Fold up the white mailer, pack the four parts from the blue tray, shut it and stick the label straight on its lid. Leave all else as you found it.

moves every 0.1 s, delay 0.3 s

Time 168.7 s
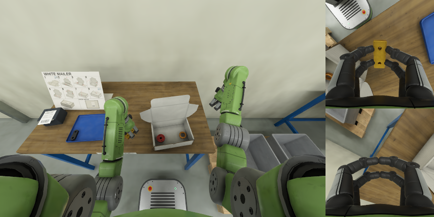C552 R586641363500600500416500445000t518492630i518505630m482506630r482493630e563601292 L450653322499600501413499548021t518518645i518481645m482481645r482519645e447618251 E500552

L557499500500484499500
L557499502500484499500
L557499505500484499500
L556498507500484499500
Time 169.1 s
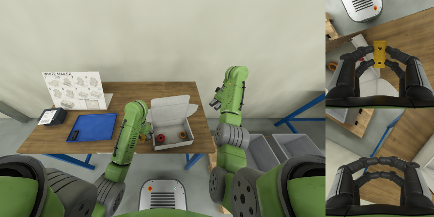C552 R586641363500600500416500445000t518492630i518505630m482506630r482493630e563601292 L472653318499600500404499528021t518518645i518481645m482481645r482519645e449618249 E500552

L555498511501484499500e525495527
L555498513501484499500e528492527
L554498514501484498500e530490527
L551501514501485498500e530492525
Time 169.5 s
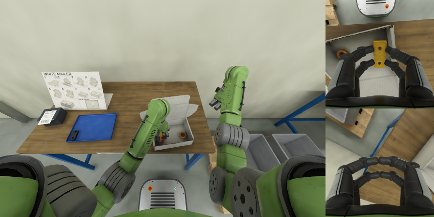C552 R586641363500600500416500445000t518492630i518505630m482506630r482493630e563601292 L495653320499600499400499506021t518518645i518481645m482481645r482519645e456618258 E500552

L533518509501490498500
L513537503
L500548499
L497547498
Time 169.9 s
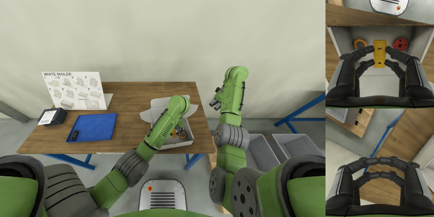C552 R586641363500600500416500445000t518492630i518505630m482506630r482493630e562601292 L516654326499600500401499485021t518518645i518481645m482481645r482519645e468614269 E500552

L498535498
L499522499
L500508500
L499502499
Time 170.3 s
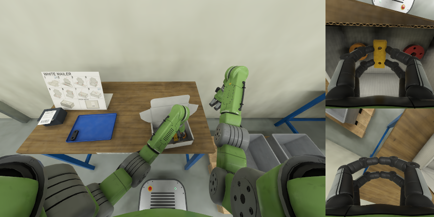C552 R586641363500600500416500445000t518492630i518505630m482506630r482493630e562601292 L518673326499600500401499483021t518518645i518481645m482481645r482519645e469624269 E500552

hold
hold
Rm500499499
Rr500501499
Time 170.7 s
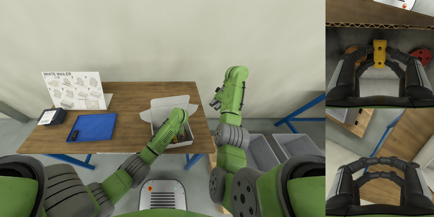C552 R586641363500600500416500445000t518492630i518505630m482506630r482493630e562601292 L518677326500600500401500483021t518518645i518481645m482481645r482519645e468627268 E500552

L498499499
hold
Rm500498499r500502499 L498499499
hold
hold
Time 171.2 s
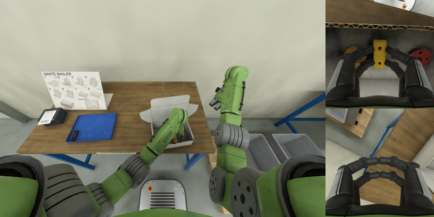C552 R586641363500600500416500445000t518492630i518505630m482507630r482493630e563601292 L518677326500600500401500483021t518518645i518481645m482481645r482519645e468627268 E500552

hold
L499499499t500486495i500520492m500520493r500480492
Lt500499500i500501500m500501500r500499500
Lt500501500i500499500m500499500r500501500
Lt500501500i500499500r500501500
Lt500502499i500499499m500499499r500501499
Rm500497499 Li500498500m500498500r500502500
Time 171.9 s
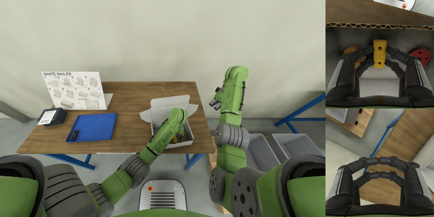C552 R586641363500600500416500445000t518492630i518505630m482507630r482493630e562601292 L517677327500600500401500483026t518521646i518479646m482479646r482521646e468627268 E500552

Rr500503499 Lt500502500m500498500
Lt500501500i500499500r500501500
L499488499t500502500i500498500m500498500r500502500
L499467499t500503501i500498501m500498501r500503501
L499449499i500498501m500498501
Rr500502499 L499444499i500498501m500498501
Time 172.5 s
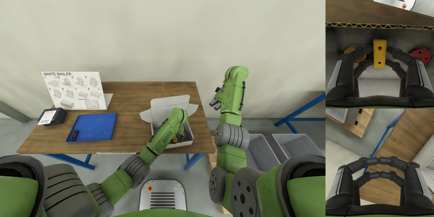C552 R586641363500600500416500445000t518492630i518505630m482506630r482493630e562601292 L517675326500600500401500483030t518523645i518477646m482477645r482523646e468626268 E500552

L487455495i500499500r500501500
L465475487499501501500
L448492481t500501500i500499500m500499500r500501500
L441497480
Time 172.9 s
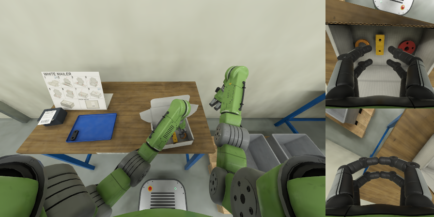C552 R586641363500600500416500445000t518492630i518505630m482506630r482493630e562601292 L517657327501600501401501483035t518526646i518475647m482475646r482525647e469619269 E500552

L440498482500501501500
L440499487
L440500492499501501500
L439501497499501501500
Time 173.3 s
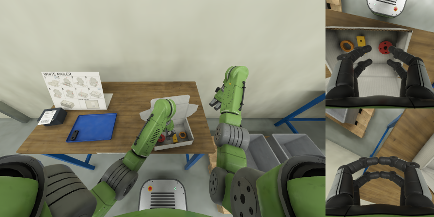C552 R586641363500600500416500445000t518492630i518505630m482506630r482493630e563600292 L497653320501600501401501484037t518526646i518474647m482474647r482526647e459616260 E500552

Rm500498499 L439501501e490500486
L439501505e494501493
L441500511500501502500e497499503
L444500520e498498516
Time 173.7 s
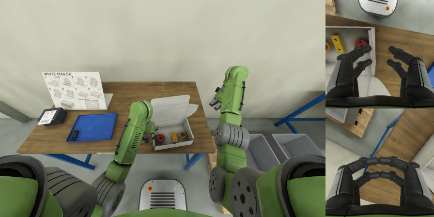C552 R586641363500600500416500445000t518492630i518505630m482506630r482493630e563601292 L473653318501600500401501486037t518527646i518474647m482474647r482526647e450615249 E500552

L447500527500501501500
L448500532500501501500
L449499534
L448500533500501501500
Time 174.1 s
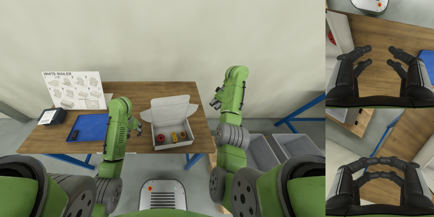C552 R586641363500600501416500445000t518492630i518505630m482506630r482493630e563600293 L448652326501600500401501487037t518527646i518474647m482474647r482526647e447615253 E500552

L446500527501501501500
L443499519501501501500
L441499508501501501500
L440499498
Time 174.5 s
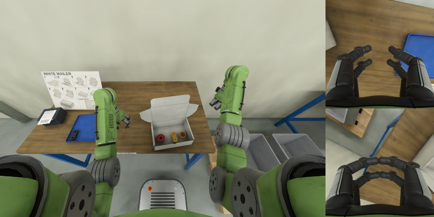C552 R586641363500600500416500445000t518492630i518505630m482506630r482493630e563600292 L427653339501600499401501488037t518527646i518474647m482474647r482526647e442612267 E500552

L439499491501501501500
L440499489501501501500
L440500489
L440500490500501502500
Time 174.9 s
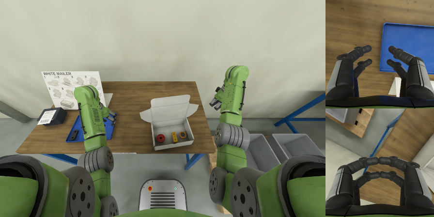C552 R586641363500600500416500445000t518492630i518505630m482506630r482493630e563600292 L403652340501600499401501490037t518527646i518474647m482474647r482526647e434610273 E500552

L440500490
L440499489501501501500
L440499489501501501500
L440499489500501501500
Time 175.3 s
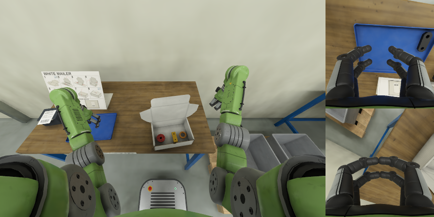C552 R586641363500600500416500445000t518492630i518505630m482506630r482493630e563600292 L382652337501600500400501491037t518527646i518474647m482474647r482526647e426609275 E500552

L440499489500501501500
L440499489e463482508
L453499491501501501500
L476499495
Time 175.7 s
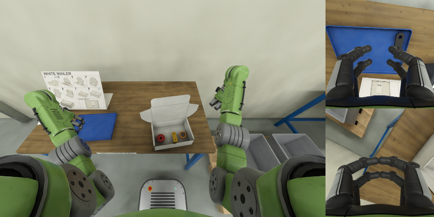C552 R586641363500600500416500445000t518492630i518505630m482506630r482493630e563600292 L358653333501600499400501492037t518527646i518474647m482474647r482526647e413605279 E500552

L494499497
L501498499
Rr500501499 L502498499
L502499499500500501500
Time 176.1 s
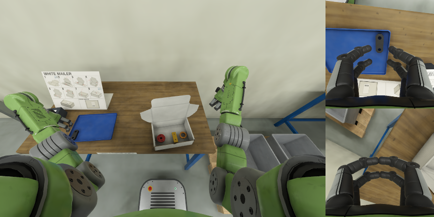C552 R586641363500600500416500445000t518492630i518505630m482506630r482493630e564600292 L343653331501600500400501493037t518527646i518474647m482474647r482526647e402599281 E500552

L501503499
Rr500502499 L502523500
L503544501
L503551500
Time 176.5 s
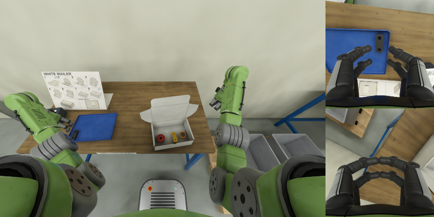C552 R586641363500600500416500445000t518492630i518505630m482506630r482493630e563601292 L343653330500600500400500493037t518527646i518474647m482474647r482526647e401600281 E500552

L502542500
L502530499
L503519499
L502508499
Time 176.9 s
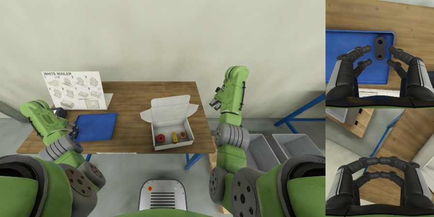C552 R586641363500600500416500445000t518492630i518505630m482506630r482493630e563600292 L344671331500600499400500493037t518527646i518474647m482474647r482526647e402608281 E500552

L502502499
Lr500501500
Lt500498500i500503500m500503500r500498500
Lt500492500i500505500m500505500r500495500
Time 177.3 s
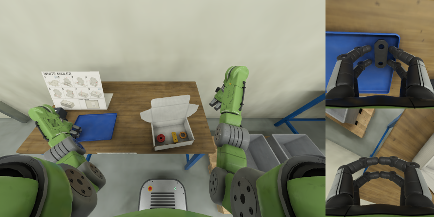C552 R586641363500600500416500445000t518492630i518505630m482506630r482493630e563600292 L344676331500600500400500493037t518527646i518474647m482474647r482526646e403611281 E500552

Rr500503499 Lt500490500i500505500r500500501
Lt500501500i500505500m500505500r500501500
Li500501500m500505500
Lt500498500m500501500r500498500
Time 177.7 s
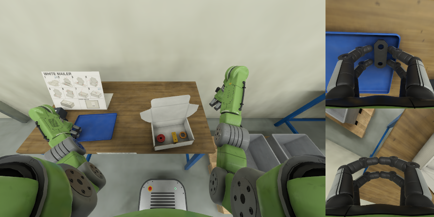C552 R586641363500600500416500445000t518492630i518505630m482506630r482493630e563601292 L344676331500600500400500493029t518522647i518477647m482477647r482524647e403611281 E500552

Lt500485496i500516494m500515494r500482494
Lt500474490i500531486m500529486r500467486
L500497499t500470485i500541477m500539477r500460478
L501489499r500462479
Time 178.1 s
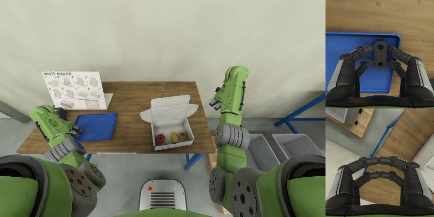C552 R586641363500600500416500445000t518492630i518505630m482506630r482493630e563600292 L344676331500600500400500493028t518522647i518478647m482480647r482524647e403611281 E500552

L502478499r500463480
L503465499
L503457499
L503453499
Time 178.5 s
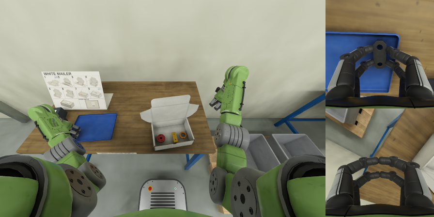C552 R586641363500600500416500445000t518492630i518505630m482506630r482493630e564600292 L345673331500600500400500493023t518519646i518480646m482481646r482520645e404610281 E500552

L503456499
Rr500502499 L502470499
hold
hold
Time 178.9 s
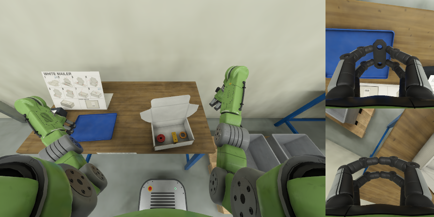C552 R586641363500600500416500445000t518492630i518505630m482506630r482493630e563600292 L345658331500600500400500493023t518519646i518480646m482481646r482520646e404605281 E500552

hold
L501498499
hold
L502497499
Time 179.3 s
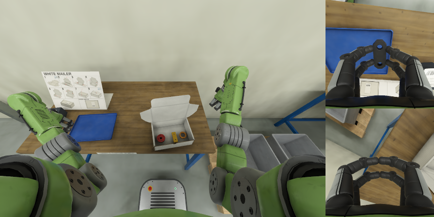C552 R586641363500600500416500445000t518492630i518505630m482506630r482493630e563600292 L345653331500600500400500493023t518519646i518480646m482481646r482520646e403602281 E500552

L503497499
hold
hold
hold
L525499500
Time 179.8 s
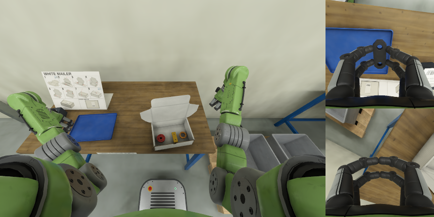C552 R586641363500600500416500445000t518492630i518505630m482506630r482493630e563600292 L346653331500600500400500493023t518519646i518480646m482481646r482520646e403602281 E500552

L548499501500499500500
L562498502
L563497503500499500500
L562498503e535508488
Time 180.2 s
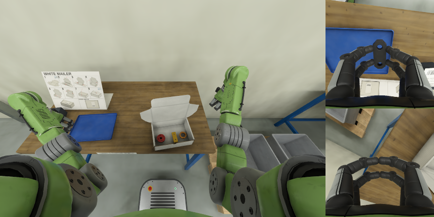C552 R586641363500600500416500445000t518492630i518505630m482506630r482493630e564600292 L349653331500600500400500493023t518519646i518480646m482481646r482520646e406603280 E500552

Re500500501 L561499503500499499500e533505487
L560499503
L560501502
L560500502499499499500
